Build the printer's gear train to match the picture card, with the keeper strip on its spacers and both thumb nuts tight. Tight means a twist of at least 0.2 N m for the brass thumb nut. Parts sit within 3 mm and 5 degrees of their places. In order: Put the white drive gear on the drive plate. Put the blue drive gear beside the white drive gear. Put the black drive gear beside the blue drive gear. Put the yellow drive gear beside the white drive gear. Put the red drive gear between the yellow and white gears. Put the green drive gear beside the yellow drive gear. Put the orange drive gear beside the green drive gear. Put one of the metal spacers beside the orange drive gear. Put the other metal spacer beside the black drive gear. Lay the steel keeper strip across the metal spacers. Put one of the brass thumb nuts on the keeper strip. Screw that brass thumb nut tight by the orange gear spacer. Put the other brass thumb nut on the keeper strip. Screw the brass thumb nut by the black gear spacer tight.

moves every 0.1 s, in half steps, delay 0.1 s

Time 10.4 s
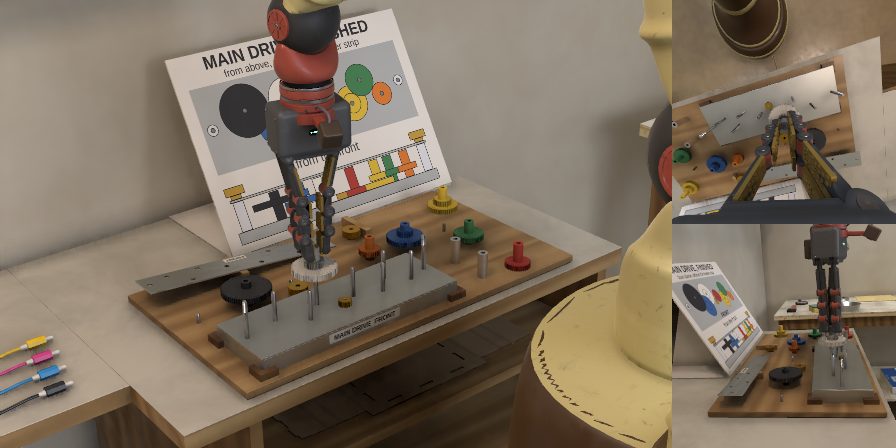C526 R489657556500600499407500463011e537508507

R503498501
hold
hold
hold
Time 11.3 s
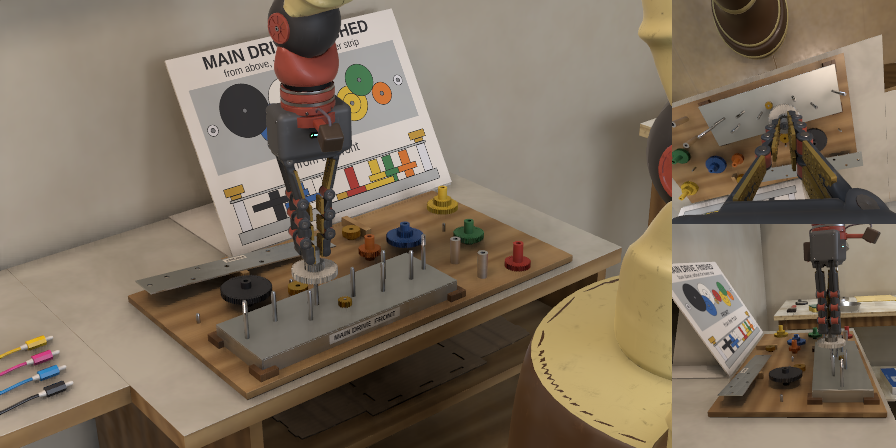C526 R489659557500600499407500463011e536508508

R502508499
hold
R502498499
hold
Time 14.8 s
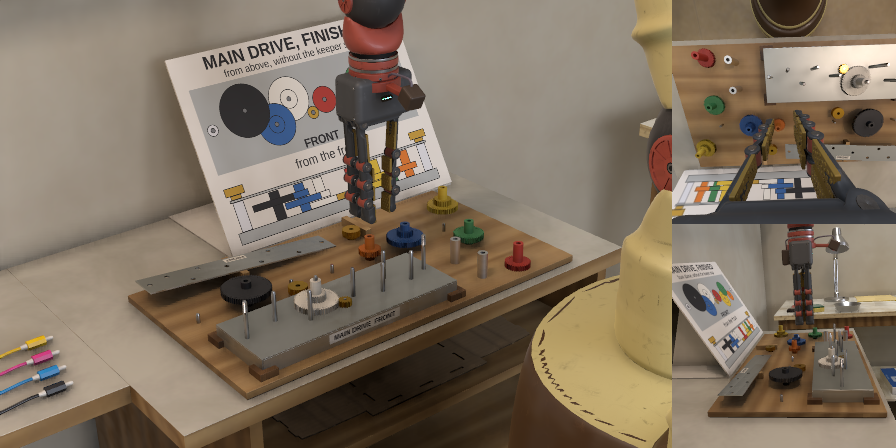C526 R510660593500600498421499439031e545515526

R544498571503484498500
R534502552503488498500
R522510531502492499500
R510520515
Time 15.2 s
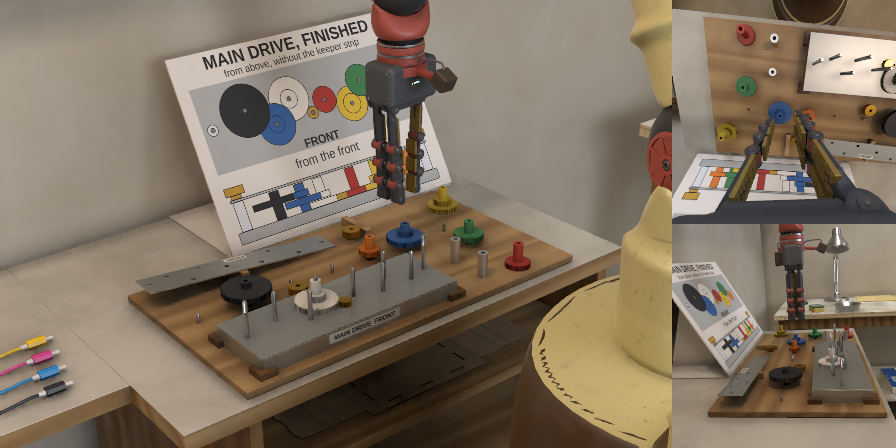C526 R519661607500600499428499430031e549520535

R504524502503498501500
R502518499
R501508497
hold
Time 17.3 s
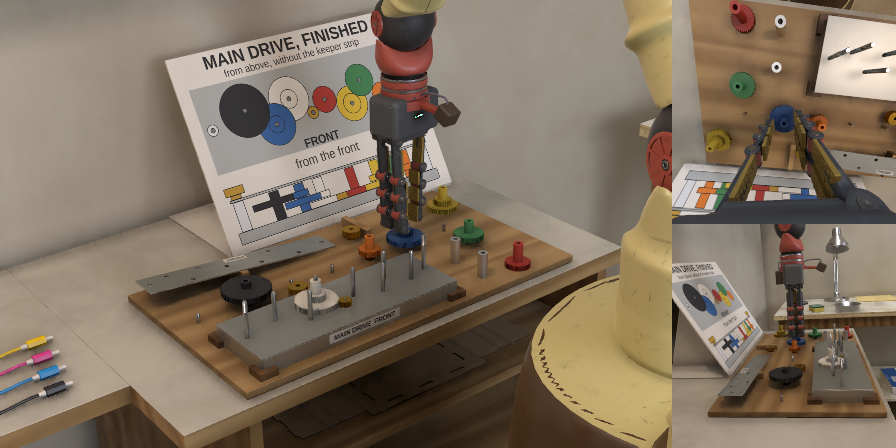C526 R519673608500600499429499429031e547528541

R501500497
hold
hold
hold
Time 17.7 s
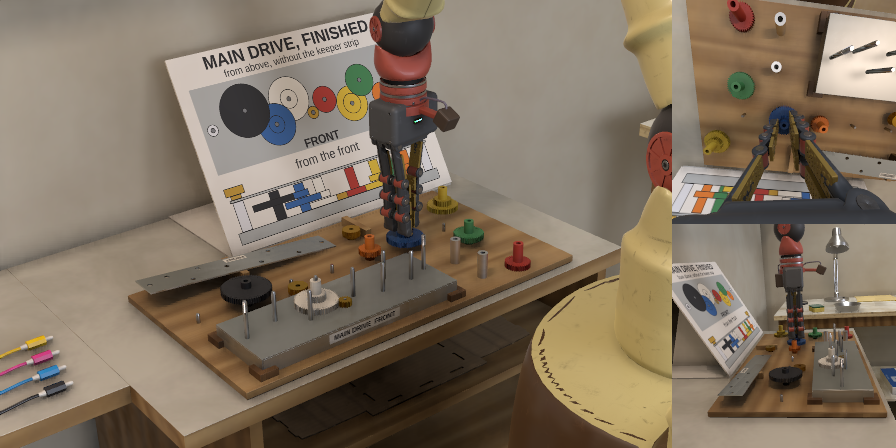C526 R519675608501600499429500429013e547529541

R501484497
R501468497
R501440497
R500422493
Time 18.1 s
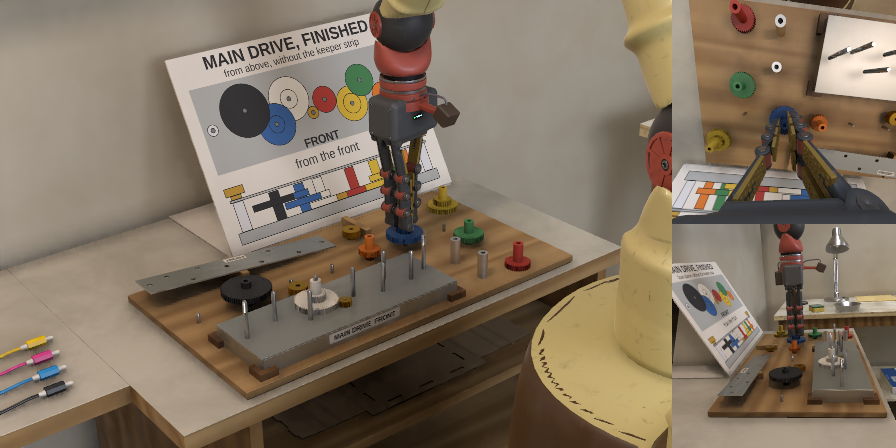C526 R519672608500600499429500429012e548527540

R492412479
R481416462500500500500
R467432436
R455452413
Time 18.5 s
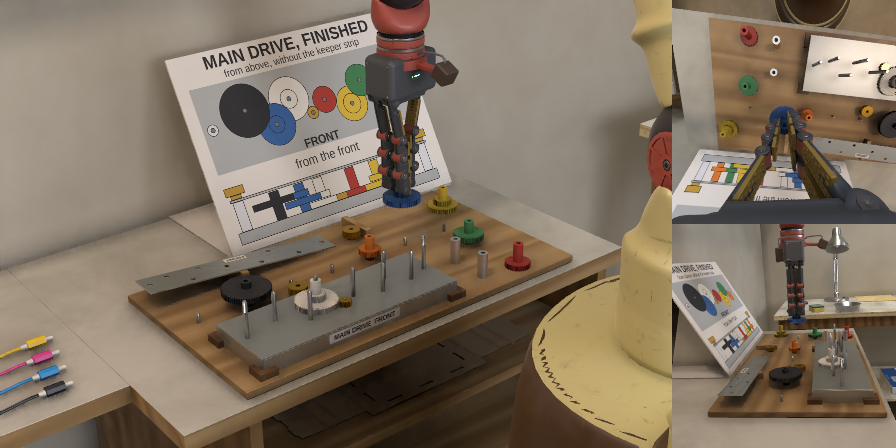C526 R518656605500600500429500429011e549517531

R447474396
R442488392
R442498388
R442498388
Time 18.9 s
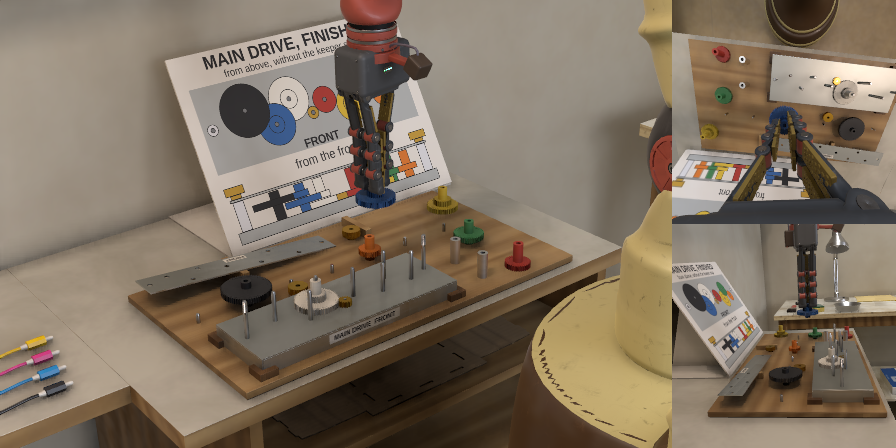C526 R507650585501600500429501429011e547509518

R444498387
R445498388
R448498398
R455498413
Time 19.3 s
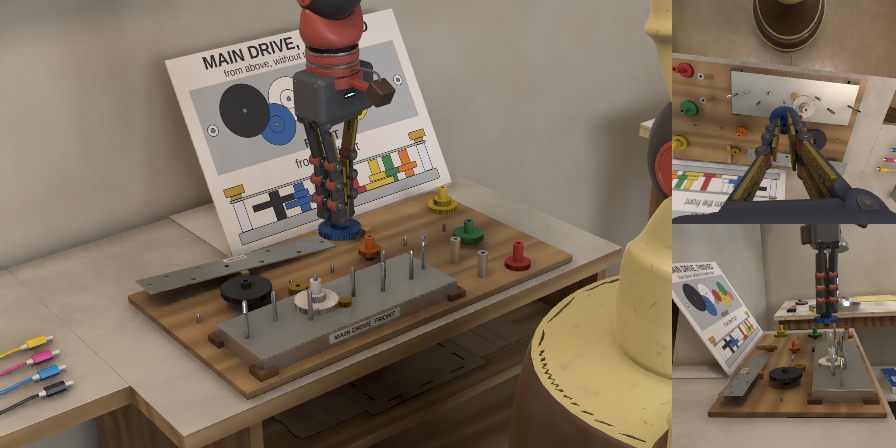C526 R495650563501600500429501429011e542505506

R467504436
R479510454
R490522476
R496530490
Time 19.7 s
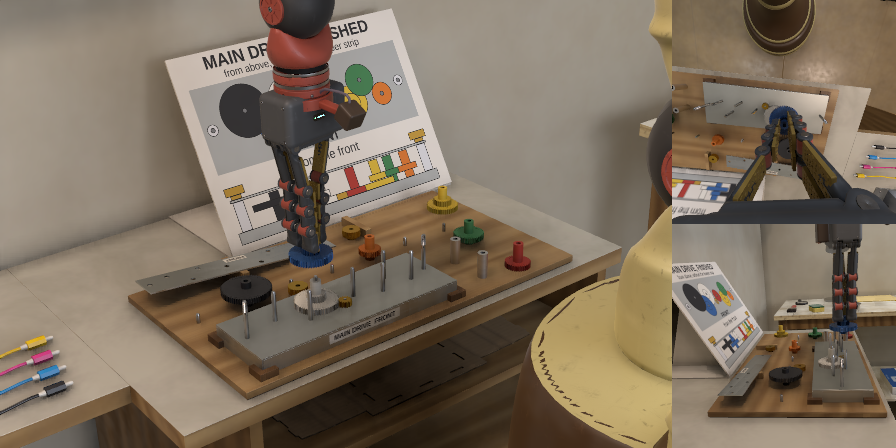C526 R487651548501600500429501429011e539503500

R502526499
R503514501
R502504499
hold
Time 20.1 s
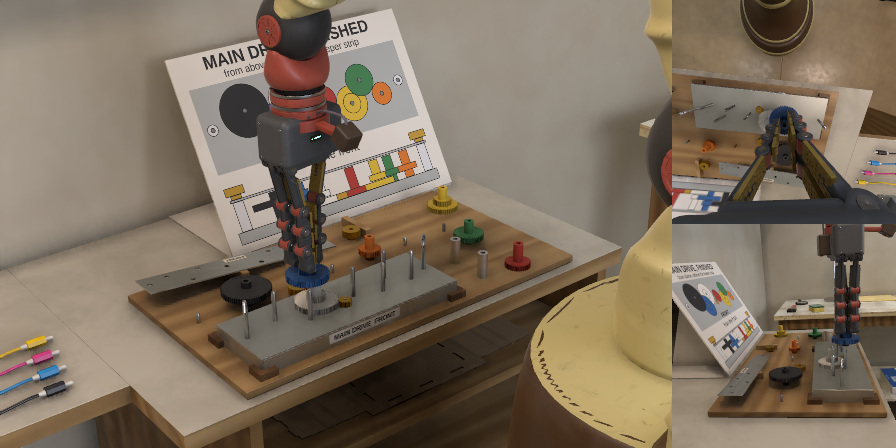C526 R487656547501600499429500429011e537506502

hold
hold
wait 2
R504498502
hold
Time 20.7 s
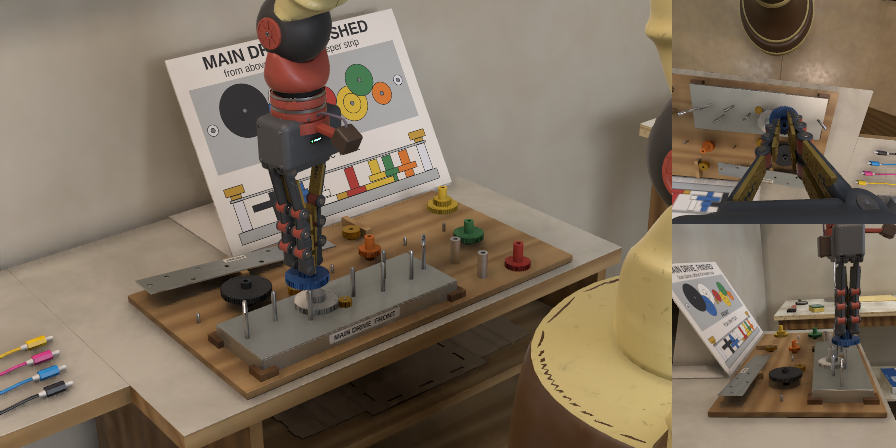C526 R487657547501600499429500429011e537506502

hold
hold
R506500501
R506502501
R504506502
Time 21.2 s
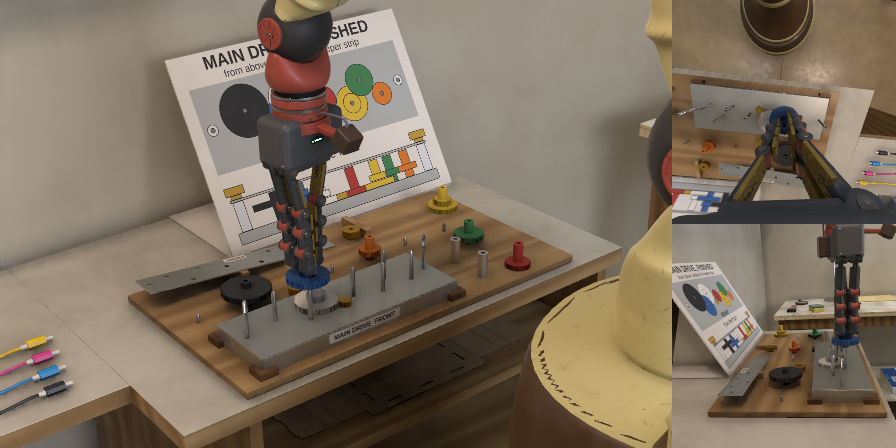C526 R487657547501600500429500429011e537506502

R503508501
R503508501
R502506499
R503504501
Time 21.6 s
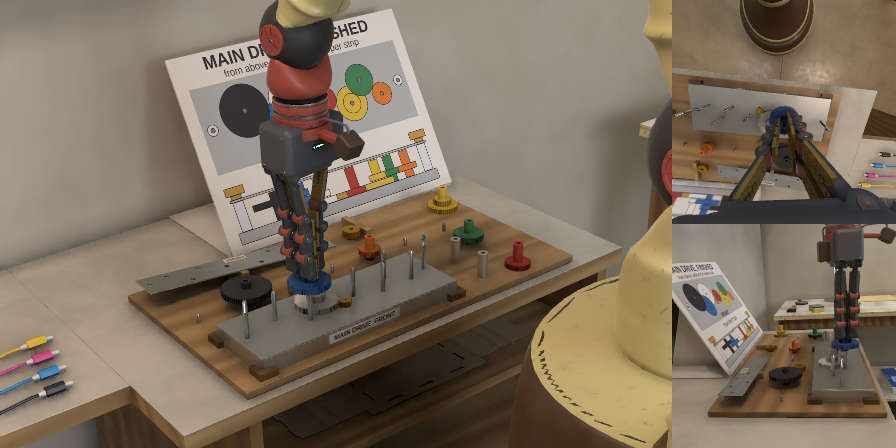C526 R487659548501600499429500429011e536507503

hold
hold
hold
R503506501
R503516501
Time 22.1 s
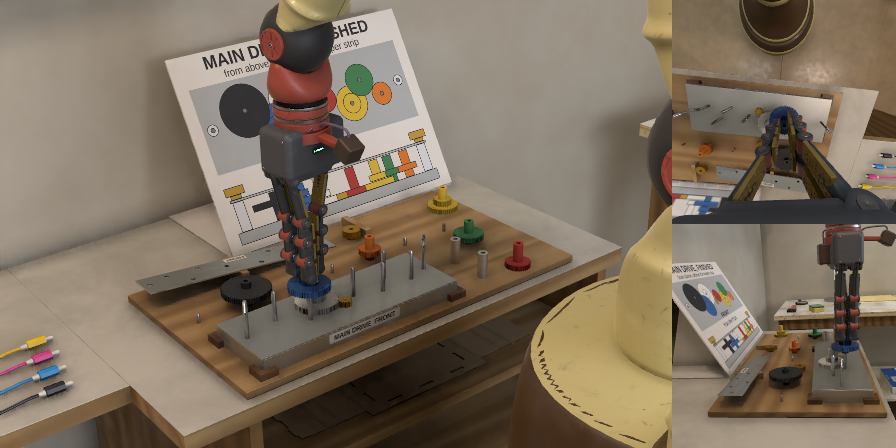C526 R487660548500600499429500429011e535508504

R503526501
R503530501
R503528501
R503520501
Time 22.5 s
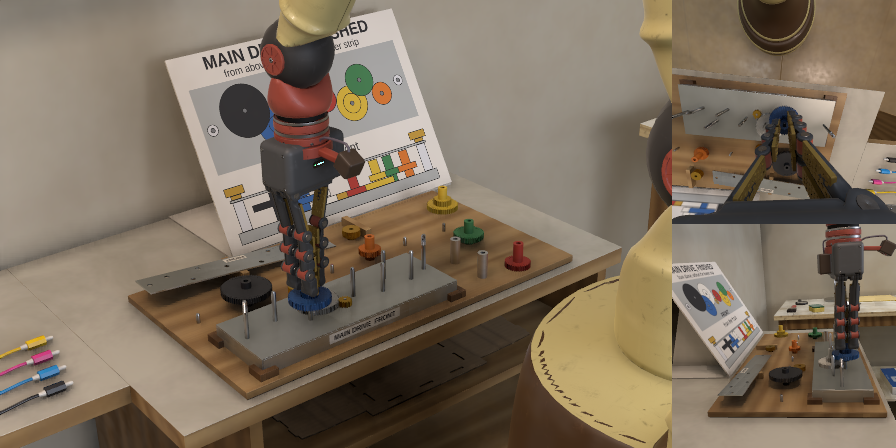C526 R487665548501600499429500429011e533511506

R503512501
R503506501
hold
hold
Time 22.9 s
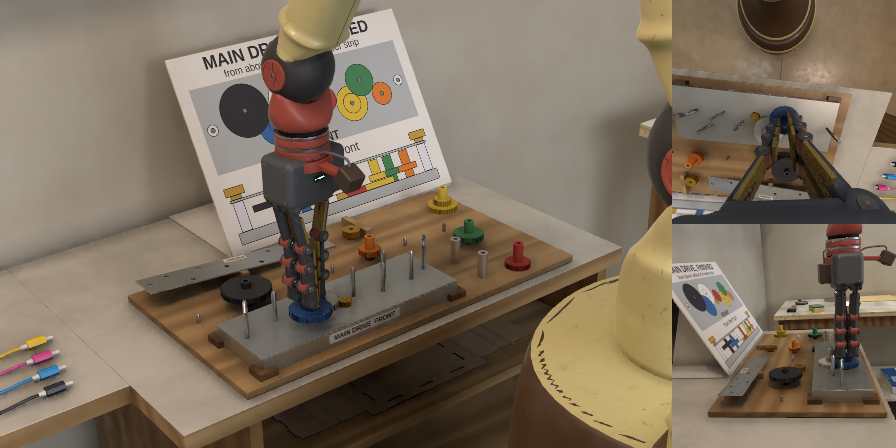C526 R487669548501600499429500429011e531513507

R503500501500500500510
hold
hold
hold
hold
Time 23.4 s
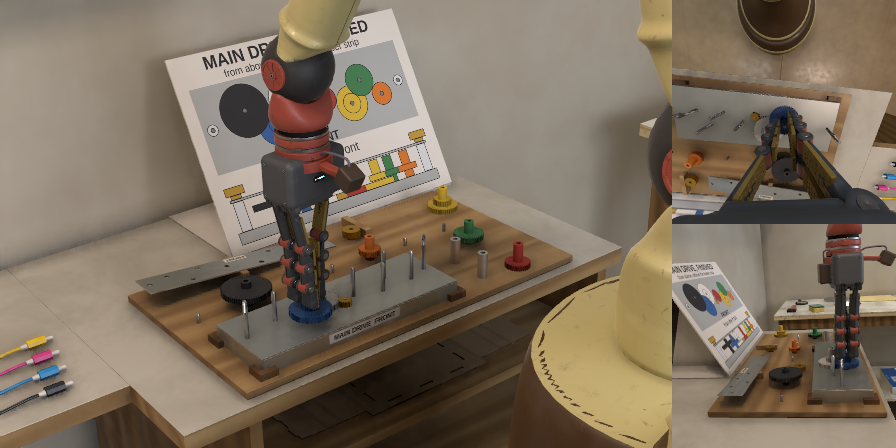C526 R487669548501600499429500429014e531513507

hold
R502492499
R502478499
R498462501500500500510
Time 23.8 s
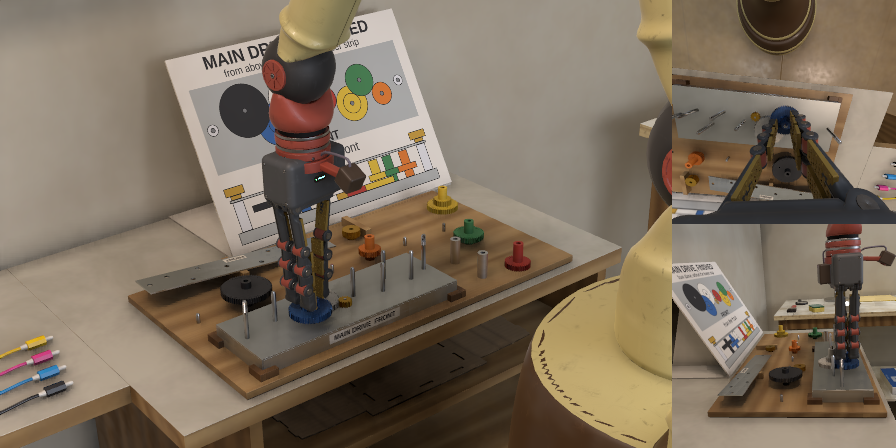C526 R487669548501600499429500429022e532513507

R494454506500502500500
R480460522500506500500
R456474544500510500500
R438490562500512500500
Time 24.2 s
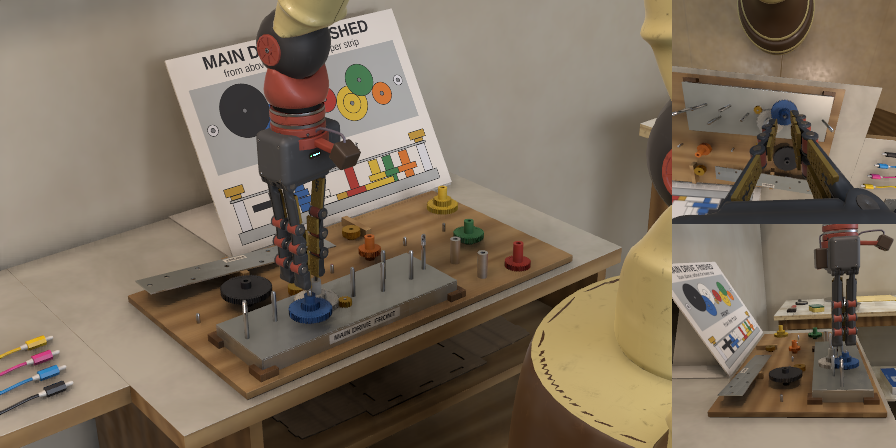C526 R485661550500600500428500431022e534509505

R427498572500514500500
R432498568500514500500
R445500555501512502500
R466508536501508502500
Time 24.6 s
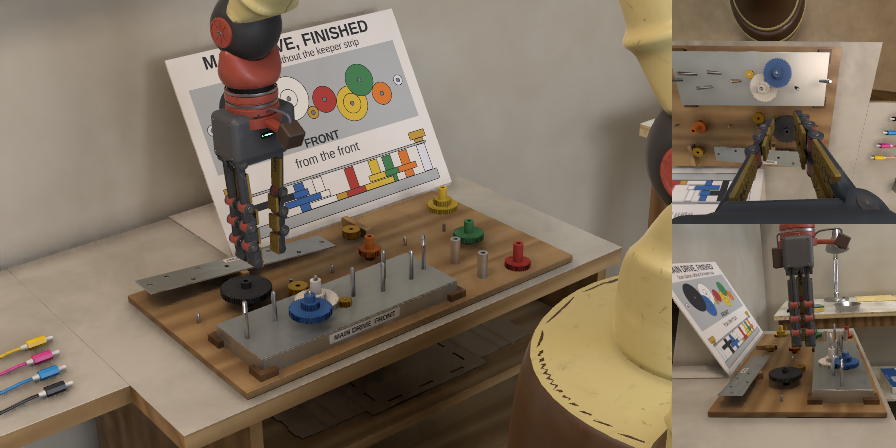C526 R471660564501600499422500438032e526517513

R483520518
R494524506
R501520502
R500510500
